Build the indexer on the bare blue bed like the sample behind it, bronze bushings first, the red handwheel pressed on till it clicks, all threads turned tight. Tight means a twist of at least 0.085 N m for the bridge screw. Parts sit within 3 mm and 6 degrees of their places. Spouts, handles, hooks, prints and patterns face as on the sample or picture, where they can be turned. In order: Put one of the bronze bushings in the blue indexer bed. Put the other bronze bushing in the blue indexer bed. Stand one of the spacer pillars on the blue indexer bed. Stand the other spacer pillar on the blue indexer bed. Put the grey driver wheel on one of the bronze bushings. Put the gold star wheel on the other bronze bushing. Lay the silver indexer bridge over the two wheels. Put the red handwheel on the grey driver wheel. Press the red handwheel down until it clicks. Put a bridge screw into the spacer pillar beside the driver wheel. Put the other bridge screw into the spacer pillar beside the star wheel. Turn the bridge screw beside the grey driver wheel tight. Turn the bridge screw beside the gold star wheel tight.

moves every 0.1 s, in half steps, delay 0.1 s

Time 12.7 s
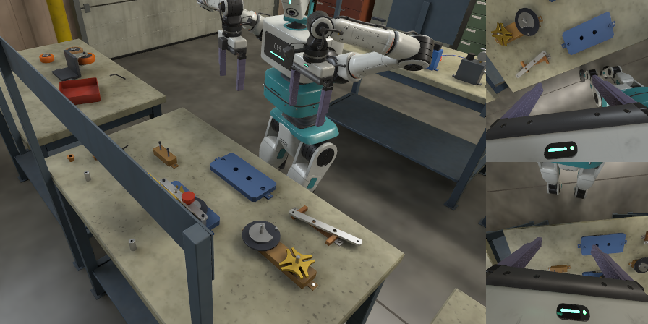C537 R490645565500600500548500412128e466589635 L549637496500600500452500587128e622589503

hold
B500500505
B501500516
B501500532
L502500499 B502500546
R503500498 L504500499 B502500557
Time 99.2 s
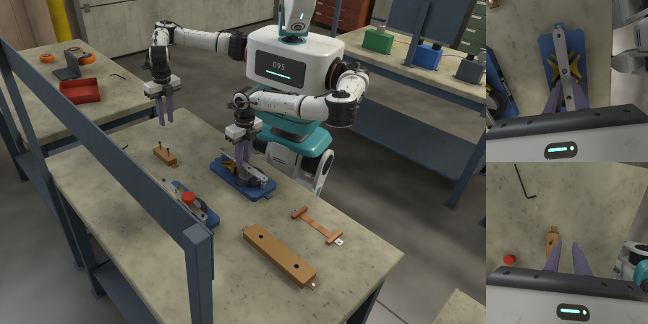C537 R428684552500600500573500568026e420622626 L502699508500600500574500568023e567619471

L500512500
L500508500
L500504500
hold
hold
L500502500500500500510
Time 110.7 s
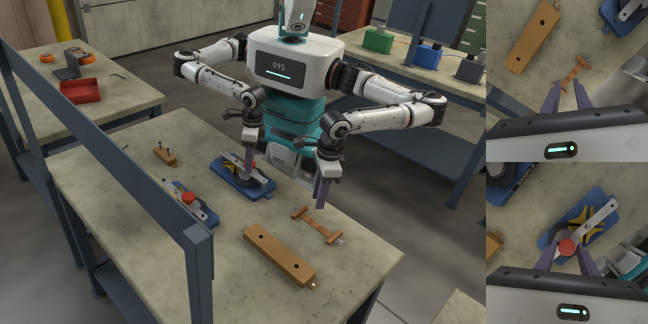C537 R508694501500600500513500599049e451623549 L558684447500600500496500600032e629618474

R500474500
R499474498
R500482500
hold
R500500500
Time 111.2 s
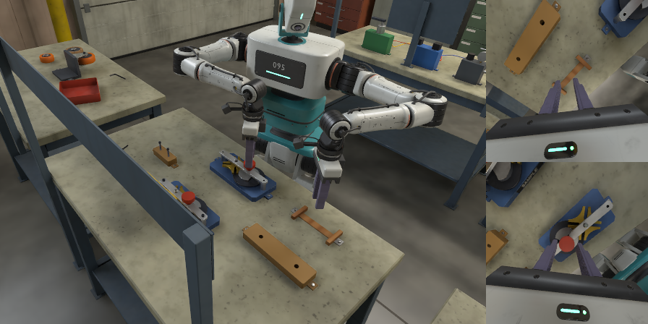C537 R509689501500600500513500599049e451620550 L558684447500600500496500600032e629618474

R500500500500500500464
hold
R500500500
hold
hold
hold
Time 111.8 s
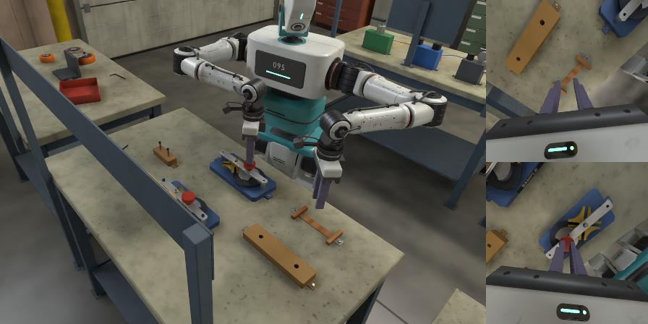C537 R509689501500600500513500599013e451620550 L558684447500600500496500600032e629618474

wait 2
R500506500
R500512500
R500514500
R500514500
R500520500
R500524500
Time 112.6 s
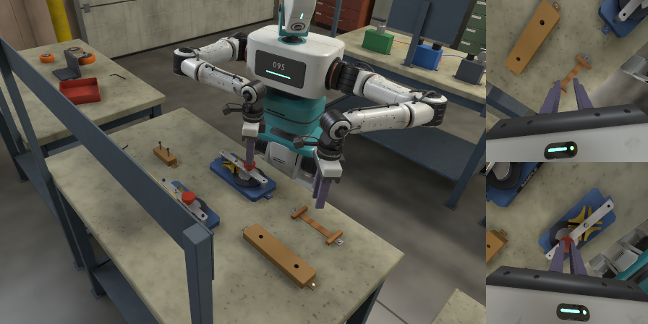C537 R508690501500600500513500599013e451621550 L558683447500600500496500600032e629618474

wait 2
R498528501
R498532501
R498536501
R498540501
hold
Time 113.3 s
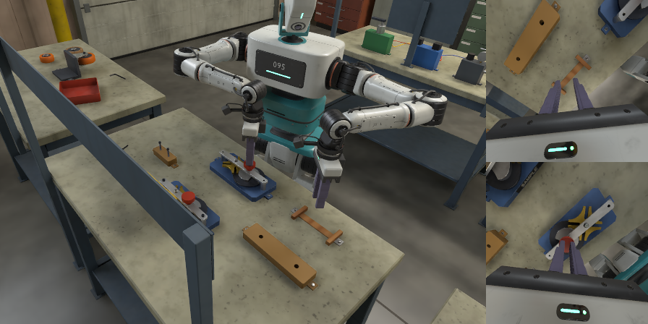C537 R509690501500600499513501599013e451621550 L559683448500600500496500600032e629618474

hold
R500522500
R498504501502500499515
R488484504500506500500
R471468512500514500500
R444470522500518500500e457476540
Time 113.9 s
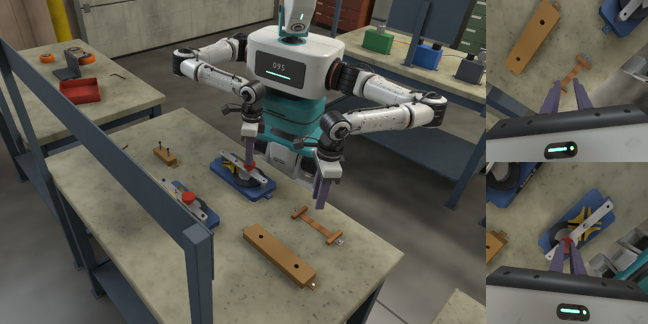C537 R508690502500600500514500599013e450621550 L558684447500600500496500600032e629618474

R416484528500518500500
R404492532500520500500
R401496534500522500500
R402498536500524500500
R402498536501522502500e452500573
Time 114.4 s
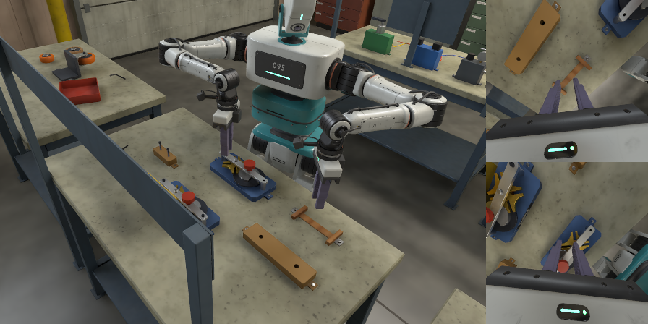C537 R485684509500600499533500594028e435619566 L558684447500600500496500600032e629618474

R404498535501522502500e460496573
R404498535501522502500
R402496536503522500500
R401496534502522499500
R402500533500522500500
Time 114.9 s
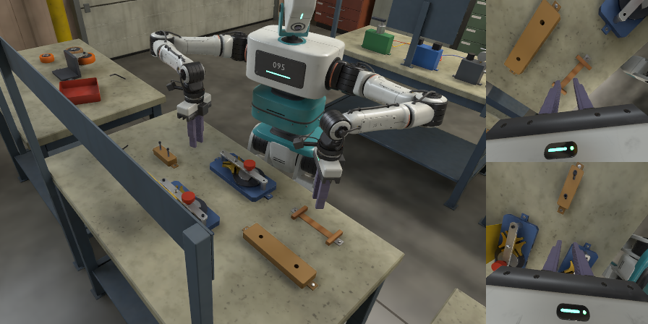C537 R458683519500600500553500585028e424619586 L558684447500600500496500600032e629618474

R405506534501522502500e486502558
R416520531501522502500
R432532523500524503500
R462536513500518503500
R486530505500510500500
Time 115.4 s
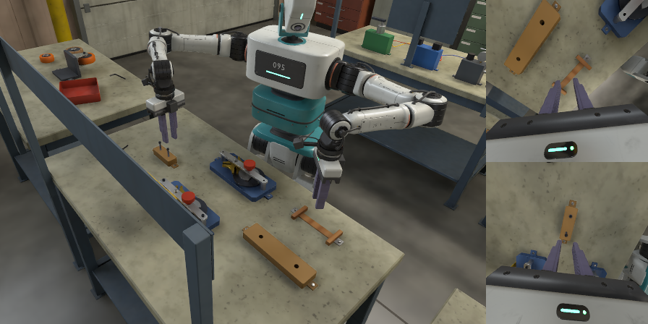C537 R436686527501600500568500573028e420622601 L558684447500600500496500600032e629618474

R497518500
hold
hold
hold
R500510503
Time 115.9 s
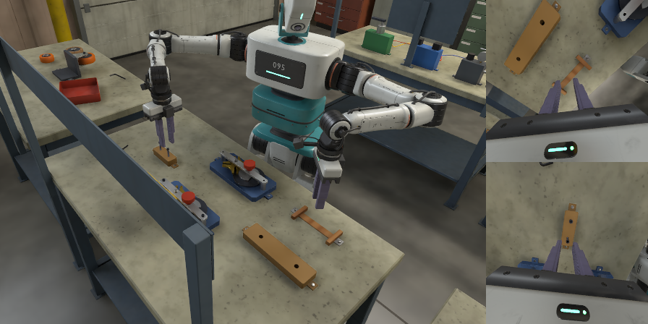C537 R432691528500600500573500568028e420624602 L558684447500600500496500600032e629618474

R501522504
R500526503
R498524501
R500522500
R500516500
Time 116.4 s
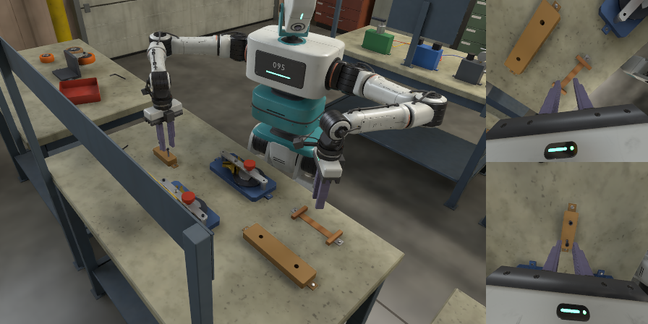C537 R432697529500600500573500568028e419626603 L558684447500600500496500600032e629618474

R500508500
hold
hold
R500500500500502500472
hold
hold
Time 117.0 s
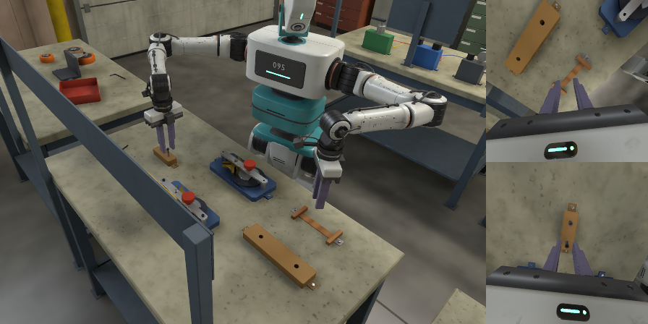C537 R432699529500600500573500568028e419627603 L558684447500600500496500600032e629618474

hold
hold
hold
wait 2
R500482500
R503464498500498500500
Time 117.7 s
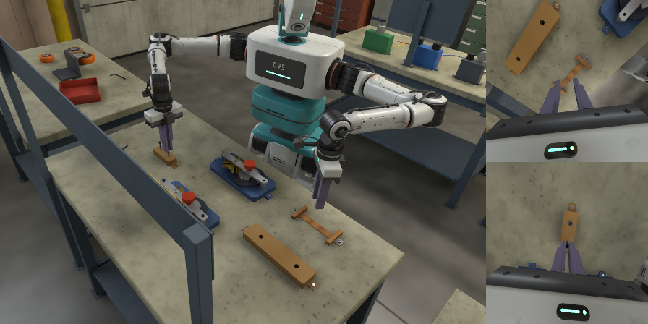C537 R432699529500600500574500568008e419627603 L558684447500600500496500600032e629618474

R516456488500494500500
R531456474500490500500e506474468
R551466454501488502500
R572480439500486500500
R581488432500486500500
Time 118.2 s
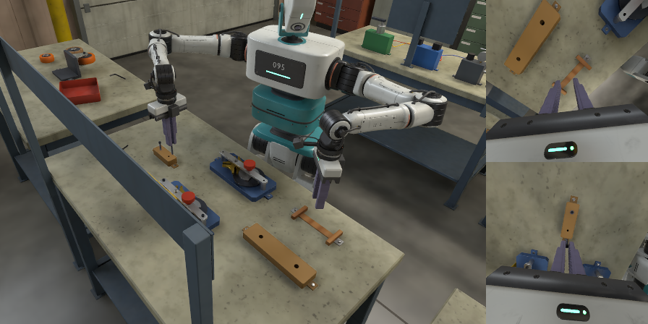C537 R437689525500600500570500572008e421622596 L558684447500600500496500600032e629618474

R583488430500486500500
R584490432499486498500e538486417
R586490435499486498500
R588488441498484501500
R593488448498484501500
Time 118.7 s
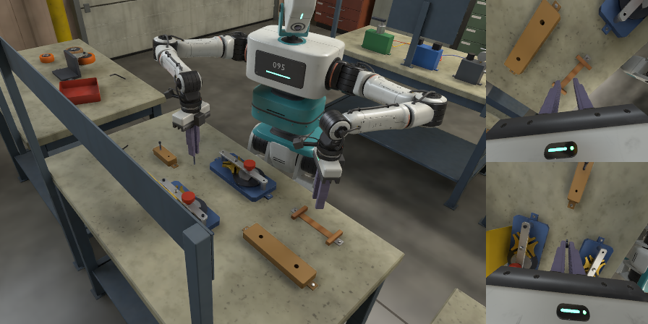C537 R462685504500600501558499581008e431619572 L558684447500600500496500600032e629618474

R595488454499486498500
R598488461499484498500
R602488469499484498500e558488447
R602488476499484498500e562486449
R604488482500484500500e564488455
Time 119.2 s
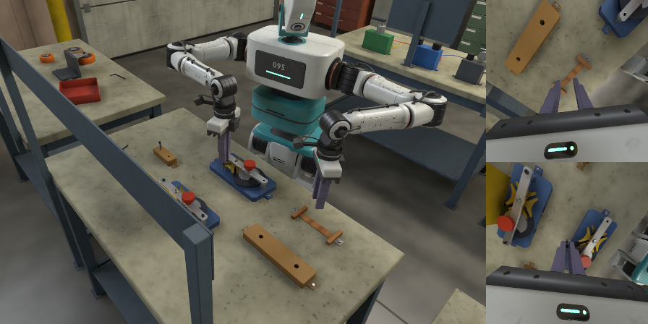C537 R489682493500600500545500589008e446617554 L558684447500600500496500600032e629618474

R604488485498486501500
R600490487497488500500
R589496488499488498500
R558508494499490498500
R528518497499492498500
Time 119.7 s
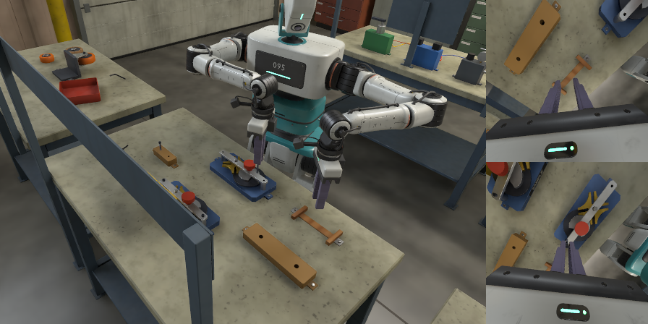C537 R517679488499600500533500594008e465616542 L558684447500600500496500600032e629618474

R509514498
R502506499
hold
hold
hold
R500504500
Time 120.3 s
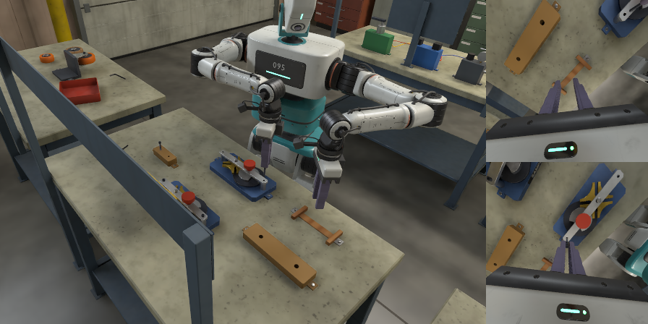C537 R521682488500600500530500596008e467617541 L558684447500600500496500600032e629618474

R500508500
R500512500
R500512500
R500512500
R500510500
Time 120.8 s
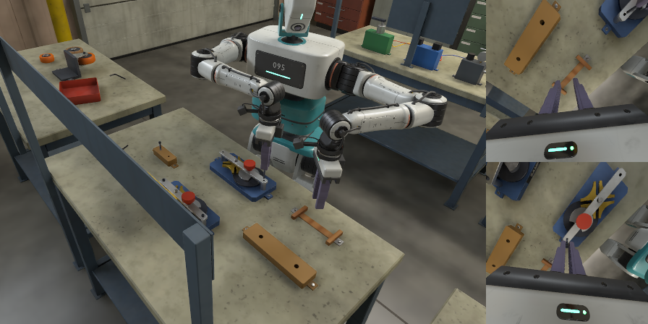C537 R521684488500600499530500596008e467619541 L558684447500600500496500600032e629618474

R500510500
R500512500
R500512500
R500510500
R500510500
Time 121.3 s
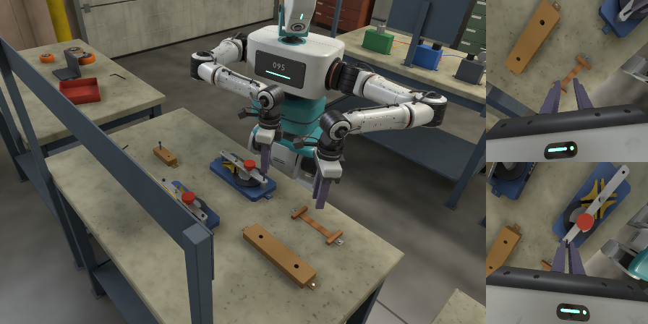C537 R521687488500600500530500596008e467620541 L558684447500600500496500600032e629618474

R500512500
R500512500
R500512500e502498499
R500510500
R502510499
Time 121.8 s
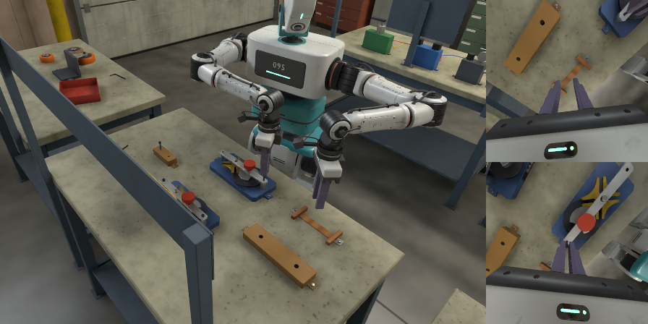C537 R521690488500600500530500595008e467621541 L558684447500600500496500600032e629618474

R500512500
R500510500
R500510500
R500510500
R500512500
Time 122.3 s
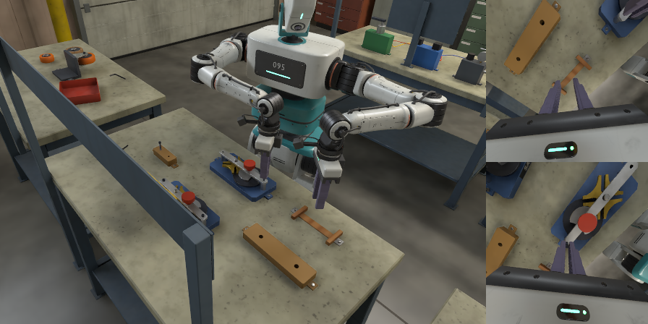C537 R521693488500600500530500595008e467623540 L558684447500600500496500600032e629618474

R500512500
R500512500
R500510500
R500510500
R500510500
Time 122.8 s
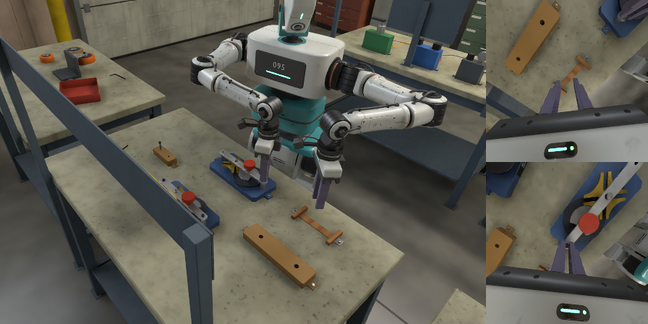C537 R521696488500600500530500595008e467624540 L558684447500600500496500600032e629618474

hold
hold
R502502499500500500510
R502500499
hold
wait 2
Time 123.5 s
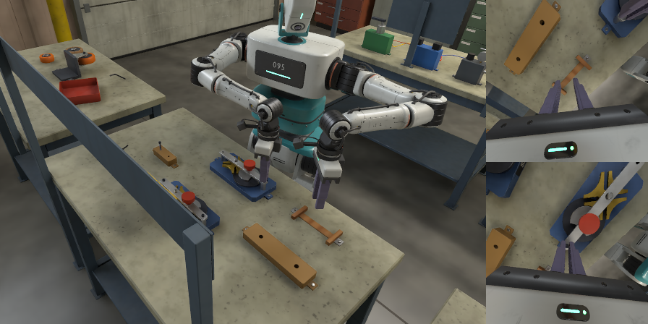C537 R521697488500600500530500595018e467625540 L558684447500600500496500600032e629618474

hold
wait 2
R500480503500496500500
R497458502500490500509
R483442508500480500500
R464436519501470502500
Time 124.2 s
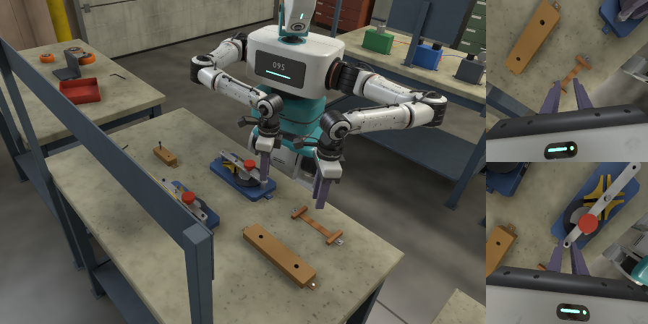C537 R521693488500600499526500597018e466623541 L558684447500600500496500600032e629618474

R438448531500466500500e444470532
R418468541500466500500e425480546
R407486550502470499500e418494557
R404500552503472500500
R403506550501472502500
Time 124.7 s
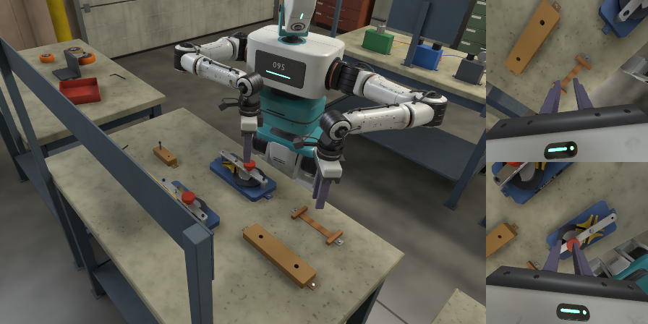C537 R506681496500600499499501600027e450617551 L558684447500600500496500600032e629618474

R404508549501470502500
R404508552503470500500
R404508552503470500500e443504580
R403508550500470500500
R404506549500472500500
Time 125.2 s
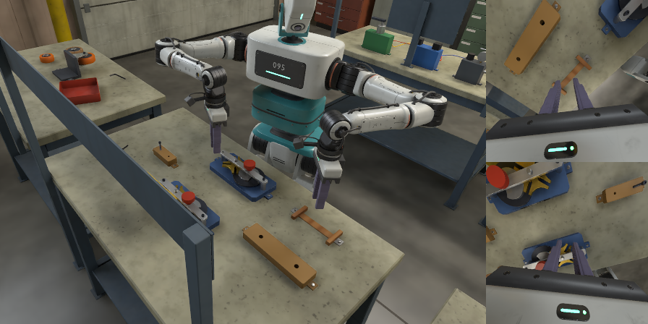C537 R479683510500600500471500596027e431620572 L558684447500600500496500600032e629618474

R404508549501472502500
R404508552501470502500
R404508552501470502500
R403508550501470502500e483506578
R404506549501470502500e488502577
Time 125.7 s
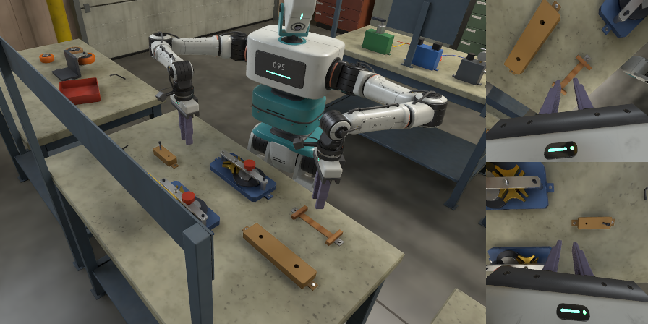C537 R449685526500600499443501582027e421624595 L558684447500600500496500600032e629618474

R406506548500470500500e493504568
R412514546500472500500e497508562
R423518540501476502500e499510546
R454518525501482502500e500504527
R483518510501488502500e500504510
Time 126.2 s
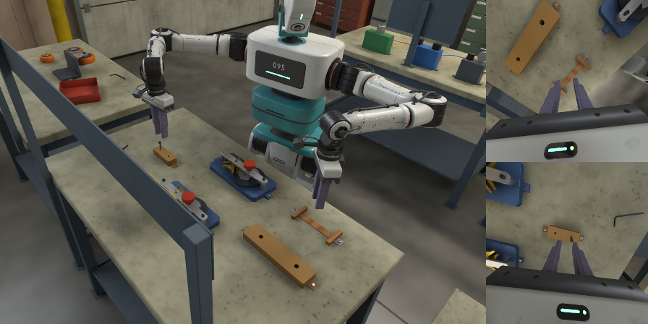C537 R426688537501600499425501566027e419626613 L558684447500600500496500600032e629618474

R494512502
hold
hold
hold
R505512496
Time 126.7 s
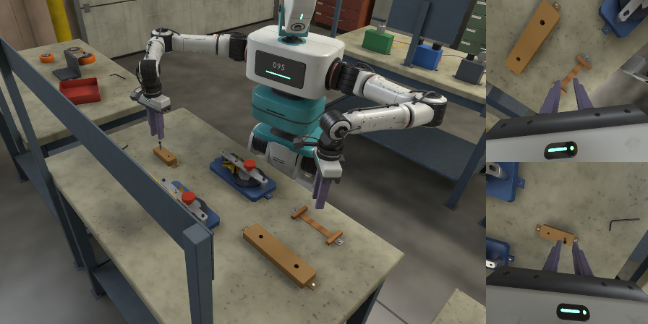C537 R422691540500600500420500560027e419626615 L558684447500600500496500600032e629618474

R506522495
R505526496
R503524498
R502520499
R500516500
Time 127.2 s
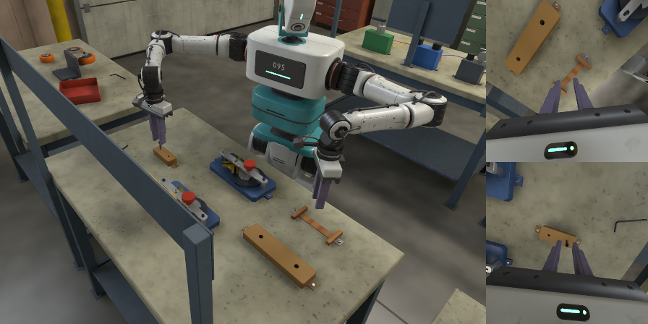C537 R423697539500600500420500560027e419628614 L558684447500600500496500600032e629618474

R500510500
hold
R500500500
R500500500500500500472
hold
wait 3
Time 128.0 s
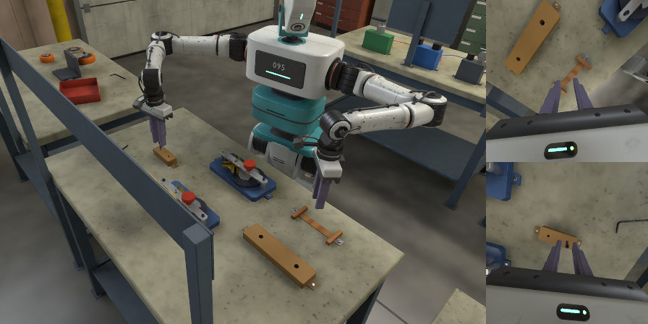C537 R423699539500600500420500560021e419629614 L558684447500600500496500600032e629618474

hold
hold
hold
R500482500 L492500509500486500490
R503462500500498500500 L483502518500470500500
R516454498500484500500 L474504529500454500500
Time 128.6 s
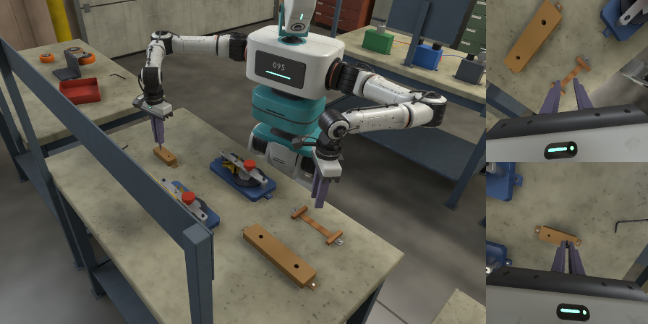C537 R423696539500600500420500560008e419628614 L557684448500600500488500599032e628618474

R535456494500470500500 L466504538500440500500
R566464488500462500500 L461506544500432500500e473488490
R591472482502460499500 L458506547500428500500
R603478480502458499500 L458504547501426502500
R604482479500454497500e504486449 L459506546501426502500
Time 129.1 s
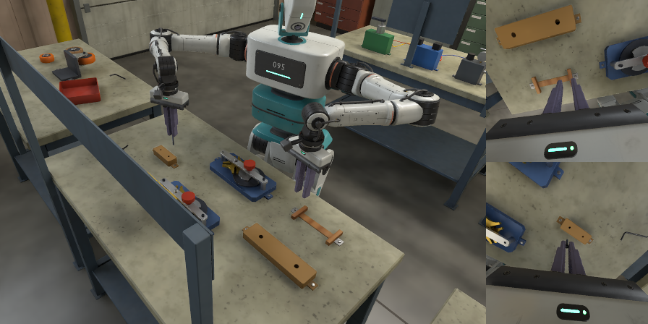C537 R439686536499600500405499533008e419625609 L547685460500600499434501575022e622616471

R603482480499454498500 L459506546501426502500
R603482480500454500500 L458504547500424500500e461486492
R604482482502454499500 L458504547500424500500e457484492
R603482480500456497500 L459506546501426502500e456484495
R598486481499458498500 L459506546501426502500
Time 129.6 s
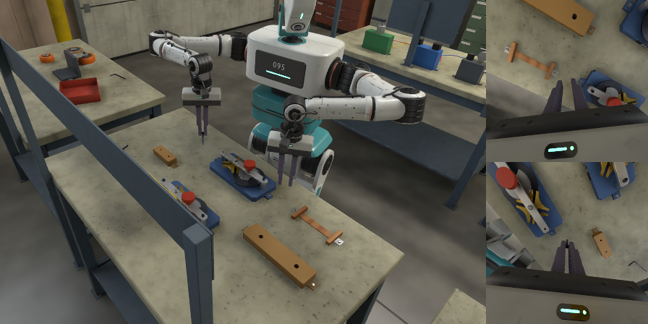C537 R465681531499600500400499493008e422621591 L536686471501600499402501520022e611613469

R587494482499462498500 L458504547501426502500
R554506489499472498500 L454508552501426502500
R525516496500482497500 L452512553500426500500
R507514500500490497500 L463514540500430500500
L478514524501440502500e470494503
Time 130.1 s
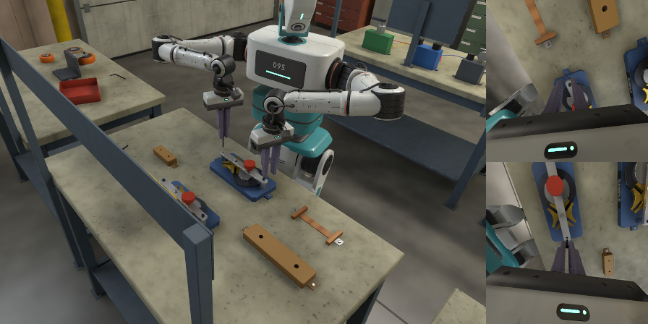C537 R484681528500600500408500462008e428621577 L523689486501600500416500446022e596610468

L491514512501458502500
L497512502501476502500
L500508500500490500500
hold
L500500500
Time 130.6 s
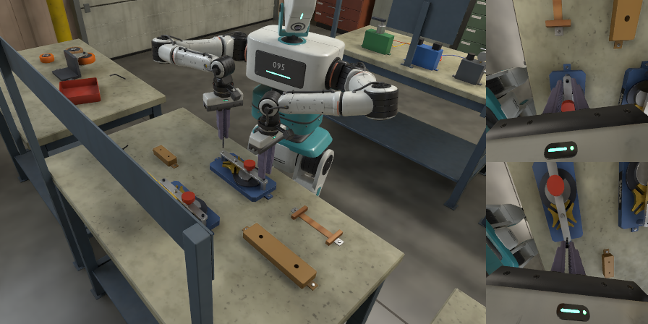C537 R484682528500600500408500461008e428621577 L521692488500600500434500425022e592610468

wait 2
R500504500
R500508500
R500512500
R500512500
R500510500
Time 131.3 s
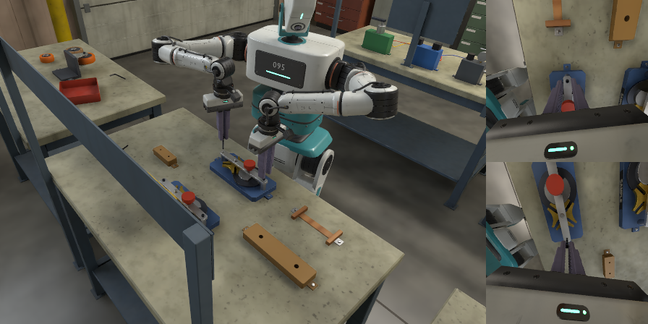C537 R484683528500600500408500461008e428622577 L521692488500600500434500425022e592610468

R500510500
R500512500
R500512500
R500510500
R500510500
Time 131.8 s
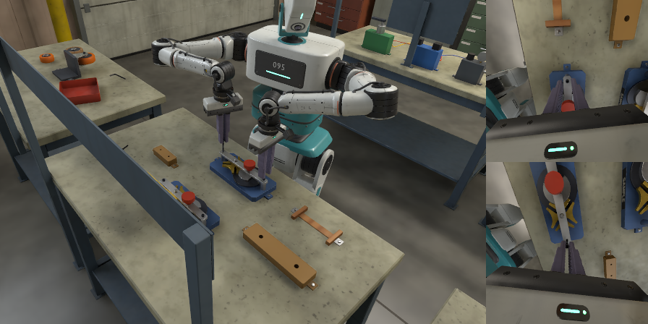C537 R484686527500600500408500461008e427624577 L521692488500600500434500425022e592610468

R500512500
R500512500e502498499
R500510500
R500510500
R500512500
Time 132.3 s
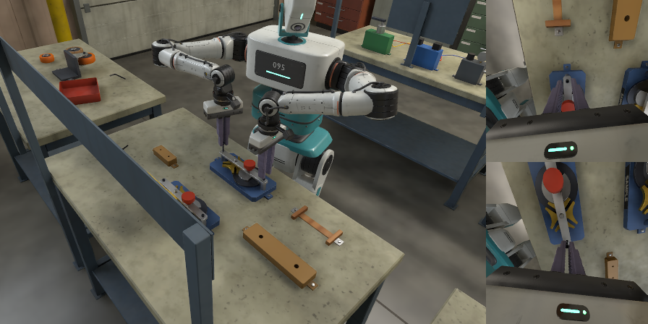C537 R484689527500600500408500461008e427624577 L521692488500600500434500425022e592610468

R500512500
R500510500
R500510500
R500510500
R500512500
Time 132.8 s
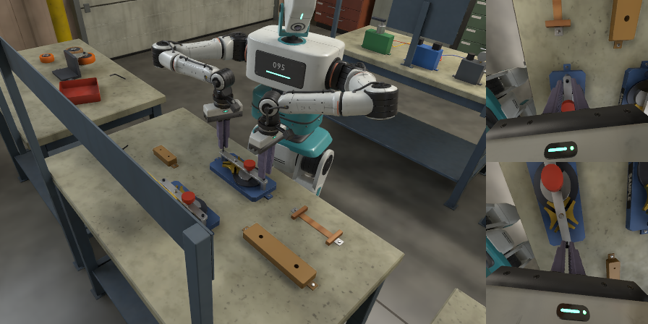C537 R484693528500600500408500461008e427626577 L521692488500600500434500425022e592610468

R500512500
R500510500
R500510500
R500512500
R500512500
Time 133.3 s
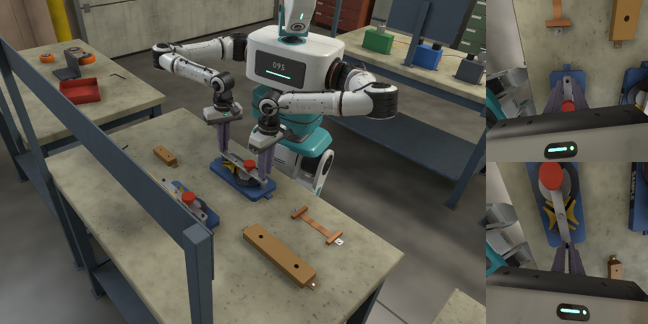C537 R484696528500600500408500461008e427628577 L521692488500600500434500425022e592610468

R500510500
hold
R500502500
hold
hold
L500512500
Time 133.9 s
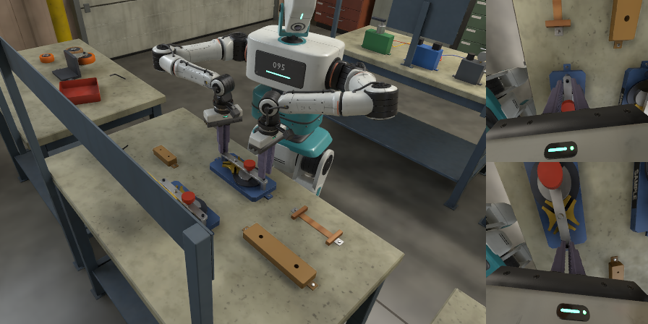C537 R484697528501600500408500461008e427629577 L521692488500600500434500425022e592610468

L500522500
L499524498
L499518498
L500510500
hold
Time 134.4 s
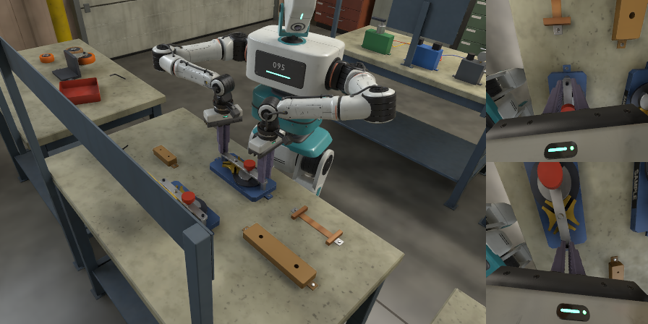C537 R484697528501600500408500461008e427629577 L521697488500600500434500425022e591612467

hold
L500500500500500500478
hold
hold
hold
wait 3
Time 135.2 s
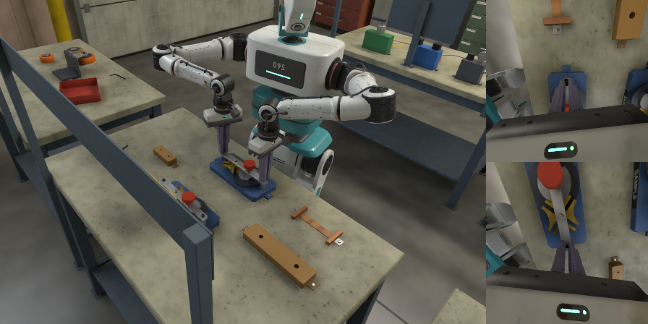C537 R484697528501600500408501461008e427629577 L521697488500600500434500425008e591612467

hold
R500502500500546500500 L500500500500548500500
R500502500500594500500 L500500500500596500500e502504499
R500502500500610500500 L500500500500612500500
R500502500500610500500e502496496 L501500502500612500500
